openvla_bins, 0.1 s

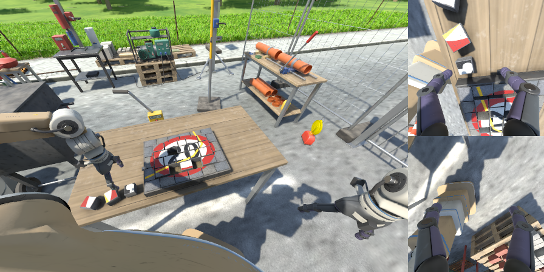R 380 259 412, 0 68 73, 88 35 -32, 126, tips 0 -74 146, 0 74 147. L -378 177 608, 0 68 74, -22 -72 66, 93, tips 0 55 146, 0 -54 147. Base. Camera 1485, 0 -68 -73

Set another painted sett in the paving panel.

128 128 128 128 128 128 255 128 128 128 128 128 128 118 140 124 128 112 111 189 128 128 128 128 128 128 128 128 128
